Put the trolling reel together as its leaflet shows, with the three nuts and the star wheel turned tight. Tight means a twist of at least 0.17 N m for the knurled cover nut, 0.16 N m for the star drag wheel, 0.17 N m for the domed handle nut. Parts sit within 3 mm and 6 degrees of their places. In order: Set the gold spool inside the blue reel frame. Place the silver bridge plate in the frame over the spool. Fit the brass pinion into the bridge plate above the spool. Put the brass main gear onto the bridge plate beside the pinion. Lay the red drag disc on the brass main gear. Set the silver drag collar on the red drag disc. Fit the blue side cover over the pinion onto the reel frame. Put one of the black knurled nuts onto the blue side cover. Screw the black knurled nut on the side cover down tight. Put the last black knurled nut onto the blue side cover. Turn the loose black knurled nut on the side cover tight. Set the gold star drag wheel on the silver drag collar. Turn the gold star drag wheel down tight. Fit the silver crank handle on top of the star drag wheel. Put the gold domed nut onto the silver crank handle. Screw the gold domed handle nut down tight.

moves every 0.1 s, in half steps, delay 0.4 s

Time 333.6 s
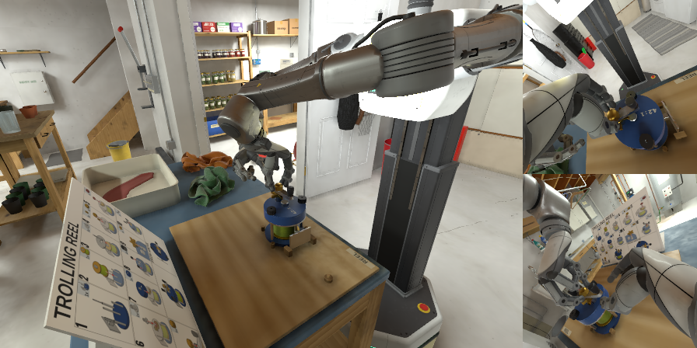C525 R498582426559534427423500437019t515526634i517576636m507547580r489544572e506529556 L512581406501600499432500427027t515471634i526428636m507427636r489456567e561500349

Lt501492498i499505499
L503498499t501491497i499506498m500505498r500500497
Lt501491498r500500497
R505498498 Lt501491498r500500497
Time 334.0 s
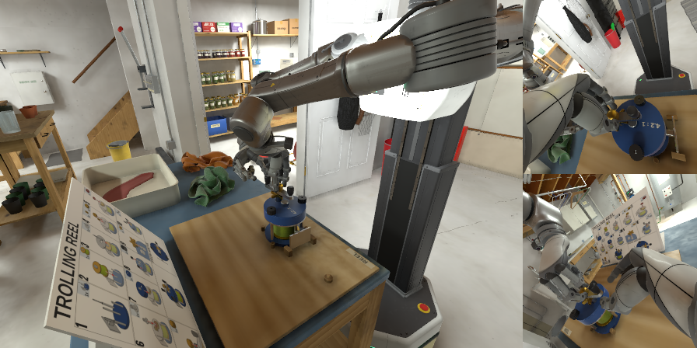C525 R498582426559534427423500437019t515526634i517576636m507547580r489544572e506529556 L512581406501600499457500410019t516467635i526433636m507431636r489457572e566498343

Lt501491498r500500497
Lt501491498r500500497
Lt501491498r500499497
Lt501490497r500499497
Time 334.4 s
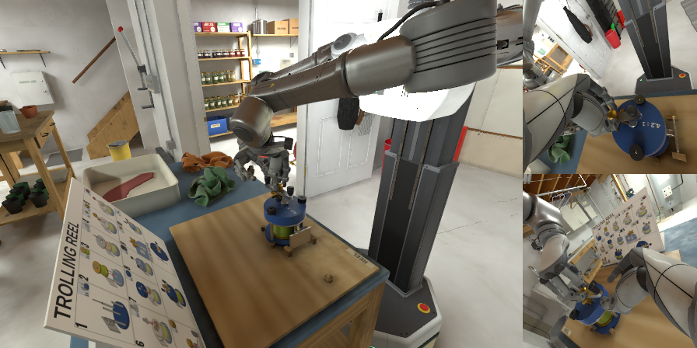C525 R498582426559534427423500437019t515526634i517576636m507547580r489544572e506529556 L512581406501600500457500410018t516467634i526434636m507432635r489457568e566498343

L503498499500504500500t501490497
R507502490 L503498499500530500500t501490497r500499498
R515506478 L502498501500560500500t501490497i499506498
R520510472 L500498500500578500500t501489497m499506498r500499499e451510563
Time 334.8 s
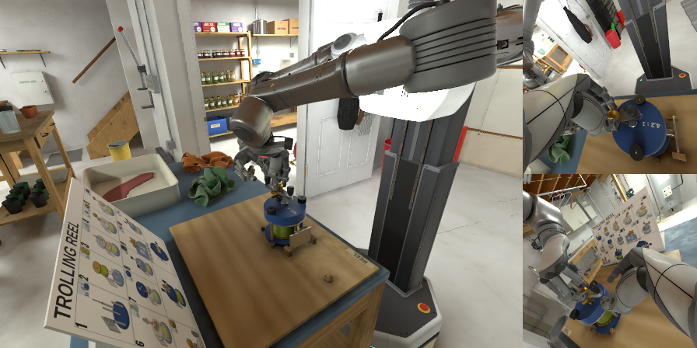C525 R498582426559534427423500437019t515526634i517576636m507547580r489544572e506529556 L512581406501600500457500410018t516467634i526434635m507432635r489456564e566498343

R521512470i500498500 L502498501500586500500t501488497i499507498r500498499
R519510471t501504501i500495500 L502498501500588500500t501489497
R519508474i500494500 L502498501500586500500t501489497e464506560
R514504485i500494500 L502498501497586501500t501489497
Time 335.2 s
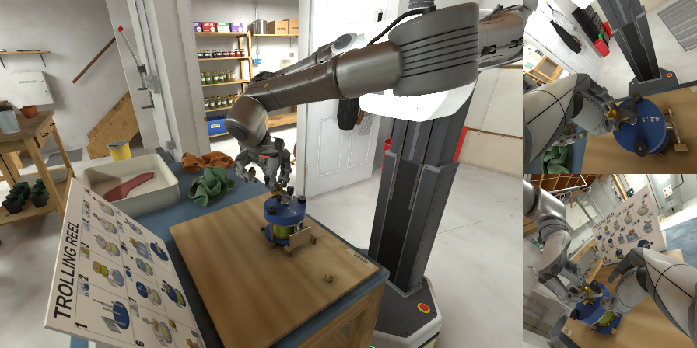C525 R499583423559534427423500437019t515526634i517576636m507547580r489544572e504529554 L512581406501600500437500422018t516467634i526434635m507432635r489455561e562501348

R507500495t501505500i500494500 L504498502497586501500t500491498i499506499m500504499e474494549
Rt501505500i500494500 L504496502498574499500t500497499i499502499m500502499
Rt501506500i500494500 L504496502500554500500t500501500i500499500m500499500
Rt501505500i500494500 L504498500499520502500
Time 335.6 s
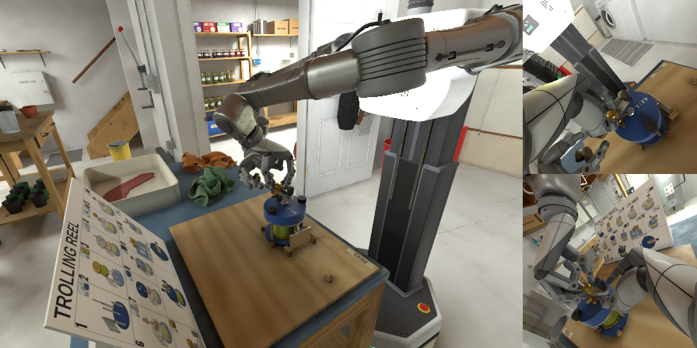C525 R503586417559534427423500437015t515528634i517572636m507547580r489544572e501529547 L512581406501600501403501475017t516466634i526434635m506432635r489453560e554502360

Rt500501499i500498499 L504498497499484502500i500499500m500499500
Rt500505498i501494498m500500499r500500499 L504498497500450500500t500501500i500499500m500499500e505504489
Rt501510496i502490496m500500497r500500497 L503498499500424500500t500502500i500497500m500497500
Rt501513496i502488496 L503498499500412500500t499504500i500496500m500496500
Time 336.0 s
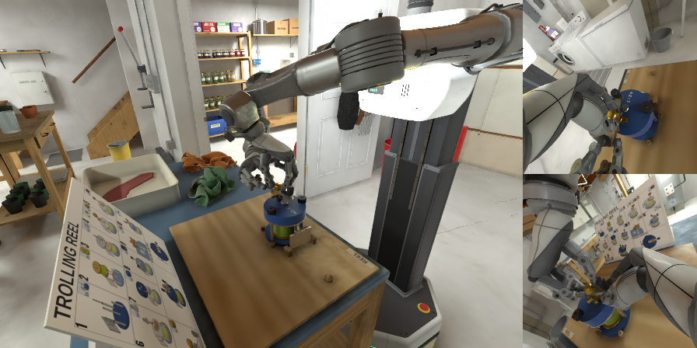C525 R503586417559534427423500437006t516534635i517566636m507547580r489544572e501529546 L511581407501600500404501529019t516467634i526433636m506432636r489453560e550500367

Rt501512497m500500496r500500497 L504498497500410500500t500503500i500496500r500501502e527504453
Rt501512497m500500497r500500497 L504498497500410500500i499497500r500502506
Rt501512497m500500497r500500497 L505498498502410501500t500498500i499503500m501502500r500503511e537498442
Rt501512497m500500497r500500497 L505498498502414501500t501494500i499506500m501506500
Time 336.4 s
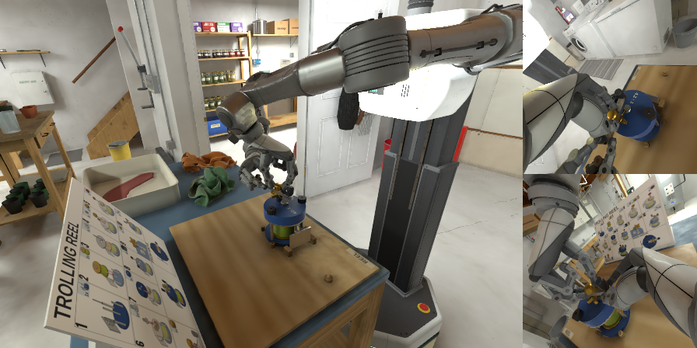C525 R503586417559534427423500437005t516534634i517564636m507547579r489544571e501529546 L512581407500600500400500497022t515469634i527431636m506430636r489453560e552501364

Rt501511497m500500497r500501497 L504496497502420501500t501495500
Rt501511497m500500497r500501497 L503498499502448501500t501496500i500505500m500506500
Rt501512497m500500497r500501497 Lt500499500i500502499m500502499
Rt501512497m500500497r500501497 Lt500495499i499503499m500504498r500500499
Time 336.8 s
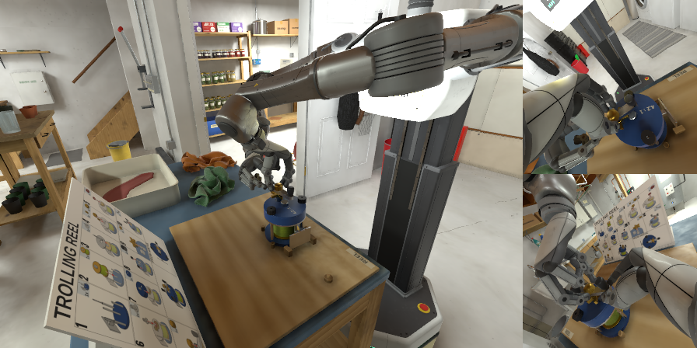C525 R503586417559534427423500437004t516535634i517564635m507547575r489544567e501529546 L512581406501600499424500435028t515471634i526428636m506427636r489456566e559501352

Rt501511497m500500497 Lt501490497i499504498m499506497r500500497
Rt501511496m500501497r500501498 L503498499502504501500t501492498m499505498
R504498500t501511496r500501499 L503498499500534500500t501492498m499506498r500500497e474504530
R506498501t501511496 L502498501499568502500t500493498m500504498r500500497
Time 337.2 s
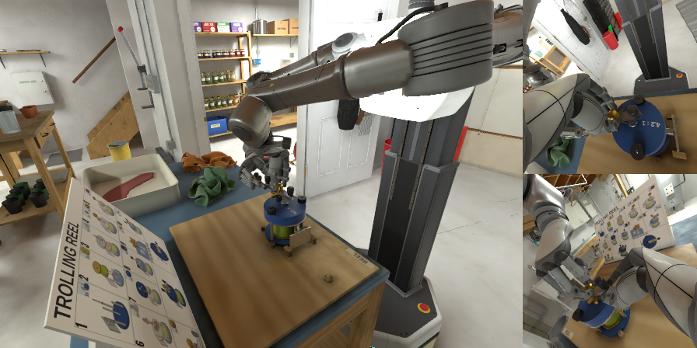C525 R504586417559534427422500437004t516535634i517564635m507547572r489545563e501529546 L512581406501600500454500411020t515468635i526433636m507431636r489456571e566500344

R505498503t501511497 L499498502499588502500t500493498m500505498r500500497e449512568
R507498504t501511497 L502498501500596500500t500492498i499505499r500500497
Rt501511497 L502498501498598499500t500491498i499506499m500506498r500500497e456504572
R508498502t501511497 L502498501498598499500t500493498i499505499m500505498
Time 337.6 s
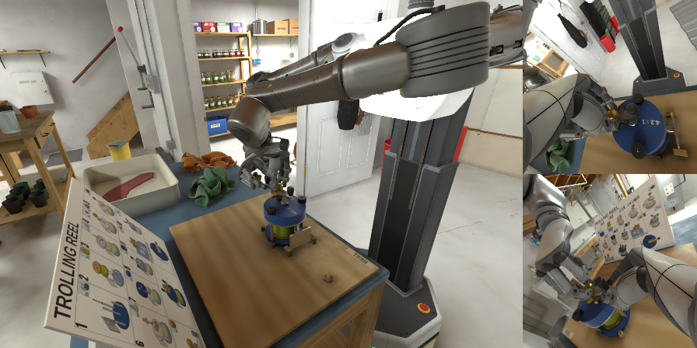C525 R504586417559534427422500437005t516535634i517564635m507548568r489546560e501529546 L512581406500600500439500421017t516466634i526433635m506432636r489456568e561501349

Rt501512497 L502498501498582499500t500497499i500502499m500502499r500500501e473498551
Rt501512497 L502498501497560501500t500501500i500499500m500499500
Rt501512497 L503498499497524501500
Rt501512497 L503498499500486500500t500501500i500499500m500499500
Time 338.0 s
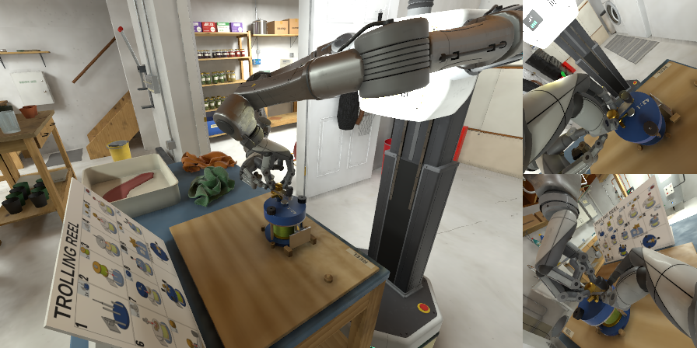C525 R504586417559534427422500437005t516535634i517564635m507548568r489546560e501528547 L511581406500600501404500471017t516466634i526433636m506432635r489456565e554502359

Rt501512497 L504498497500448500500t500501500i500499500m500499500
Rt501512496 L504498497499420502500t500503500i500497500m500497500e520506463
Rt501512496 L504498497499406502500t499503500i500496500m500497500e529502450
Rt501512496 L505498498500404500500i500498500e538500441
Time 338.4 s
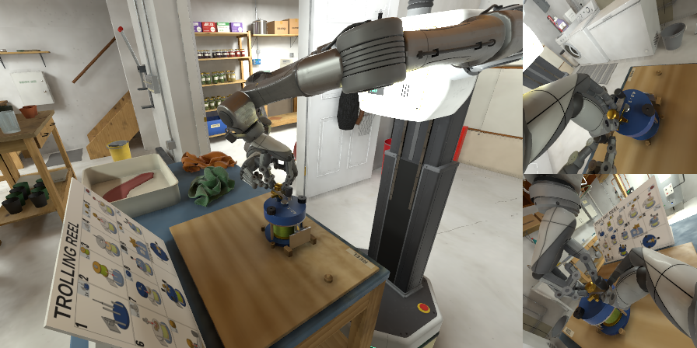C525 R505586417559534427422500437005t516535634i517564635m507548568r489546560e501528547 L511581407501600500401501514020t516467634i526431636m506431636r489456565e551501366

Rt501511497 L505498498502404501500i500499500r500500502
Rt501511497 L505498498502404501500t500499500i500503499m500502499r500500506e551492432
Rt501511497 L505498498502408501500t501495500i500506499m500506499
Rt501512497 L504498500502416501500t501496500i500506500e550482444
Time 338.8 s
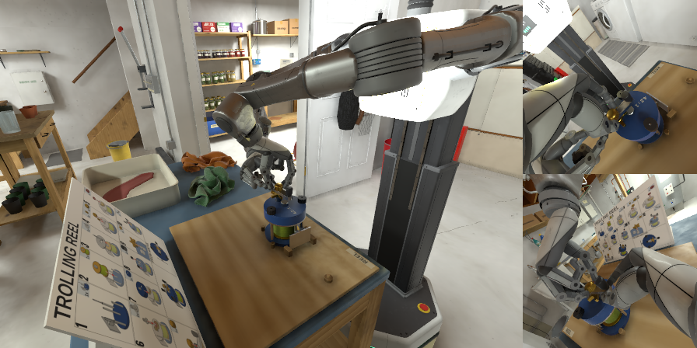C525 R504586417559534427422500437005t516535634i517564635m507548568r489546560e501528547 L511581406500600499407500462025t515470634i526428636m506428636r489456565e555502358

Rt500511497 L503498499502446501500t501496500m500501499r500500501
Rt500510497 L501498498502480501500t500499500i499499500m500503499
Rt500510497 Lt500495499i499500499m499506498r500500499
Rt500510497 Lt501491497i499503498m499509497r500500497
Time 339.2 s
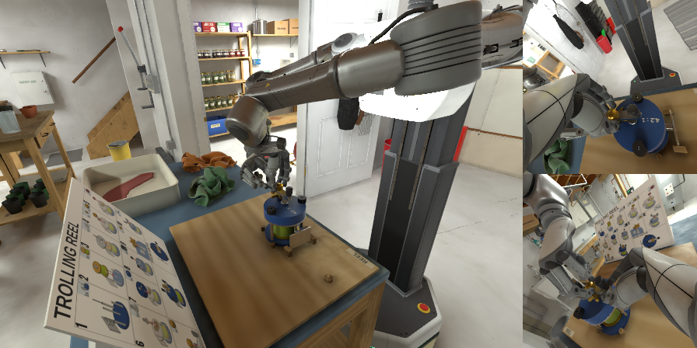C525 R504586417559534427422500437005t516535634i517564635m507548568r489546560e501528547 L512581406501600499454499411024t515469634i526430635m507427636r489456570e565499344

Rt500510497 L500498500501502503500t501489497
Rt500510497 L500498500501530503500t501490497r500500497
Rt500510497 L498498499499562502500t501491497m499509497r500500497e457522546
Rt500510497 L497498501499582502500t500491497i499504499r500500497
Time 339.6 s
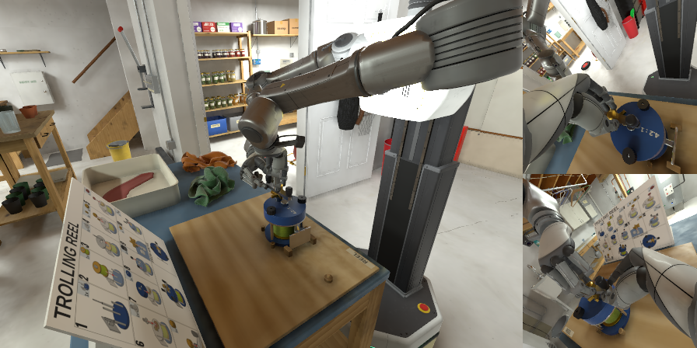C525 R504586417559534427422500437004t516536634i517565636m507548568r489546560e501528547 L512581406502600500476500403023t516468634i525432635m508425636r489456571e569497339

Rt500510497 L498496504500590500500t500492498m499505498r500500497e443518572
Rt500510497 L501496503500592500500t500492498i499505499r500499497
Rt500510497 L501496503500592500500t500492498m500504499r500499497e451502574
Rt500511497 L503496504500592500500t500492498r500499497
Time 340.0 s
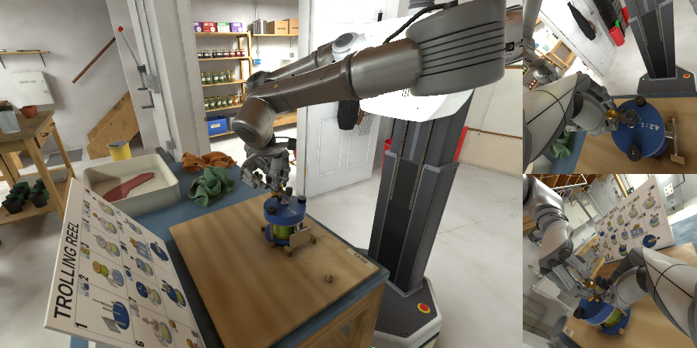C525 R505586417559534427422500437004t516536634i517565636m507548568r489546560e501528547 L512581406501600500455500411018t516465633i525433634m507428635r489456567e566500343

Rt500511497 L503496504497590501500t500494498i500504499m500503499
Rt500511497 L503498504497576501500t500497499i500501499m500501499r500500501e475500546
Rt500511497 L504498502498558499500t500500499i500499500m499500500
Rt500511497 Lt500501500m500499500
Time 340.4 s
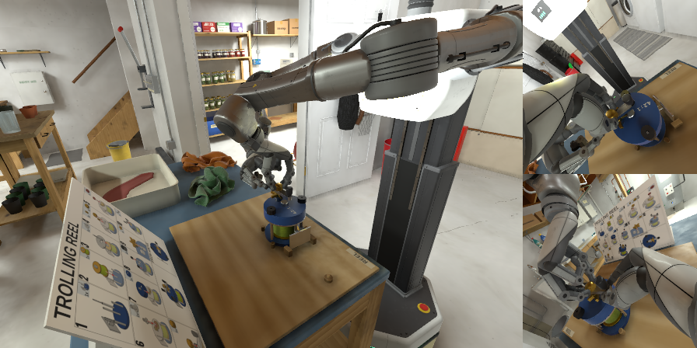C525 R505586417559534427422500437005t516535634i517564635m507548568r489546560e501528547 L511581406501600501409501459017t516465633i525433635m506430635r489455563e556502357

Rt500511497 L504496502500498500500i500499500m500499500
Rt500511496 L504498500499462502500i500498500m500498500
Rt500511496 L505498498499434502500t500501500i500497500m500497500e511502477
Rt500511497 L504498497500422500500m500498500
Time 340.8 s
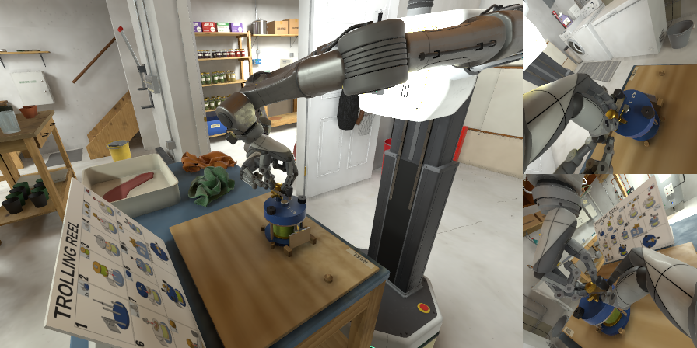C525 R505586418559534427422500437005t516535634i517564635m507548568r489546560e501528547 L511581406501600500401501514019t516466633i526433635m507429635r489455563e551501366

Rt500511497 L504498497500422500500t500503501i500499501m500502500r500501508
Rt500511497 L504498497502432501500i500503501m500505500e524502460
Rt500511497 L505498498502446501500
Rt500511497 L504498500502468501500i500506500m500505500r500500502
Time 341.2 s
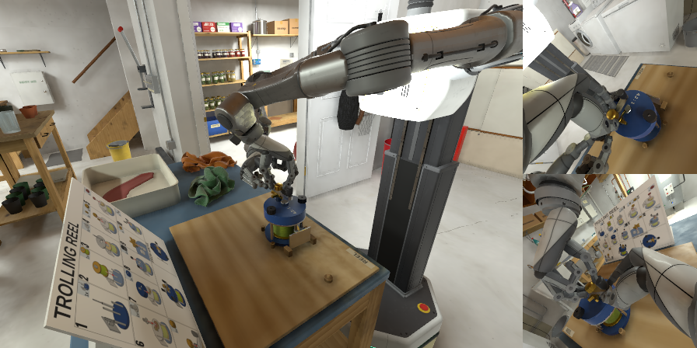C525 R505586417559534427422500437005t516535634i517564635m507548568r489546560e501528547 L511581406500600499401500490022t516467634i526430635m506427635r489455563e552501363

Rt500511497 L503498499t500496499i500502499m500501499
Rt500511497 Lt501491498i499503498m500502498r500500498
Rt500511497 Lt501488497i499505498m500504498r500500497
Rt500511497 Lt501491497r500500497
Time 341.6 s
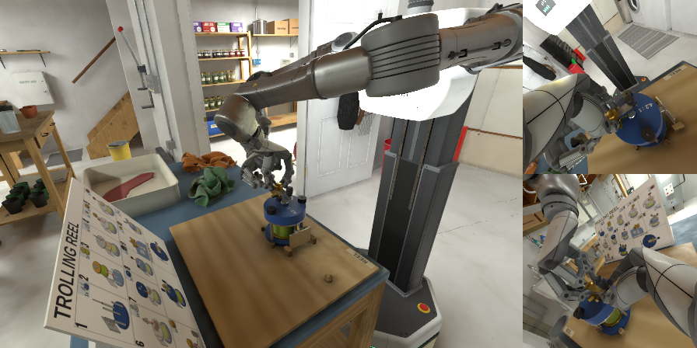C525 R505586417559534427422500437005t516535634i517564635m507548568r489546560e501528547 L512581406501600499420500440023t515470634i526431636m506430636r489456571e558501353

Rt500511497 L503498499500508500500t500492498r500500497
Rt500511497 L504498500500540500500t500493498i499506498m500505498r500500497
Rt500511497 L504498500499570502500t500493498r500500497e466502552
Rt500511497 L504498502500586500500t500494499i499505499m500504499r500500497
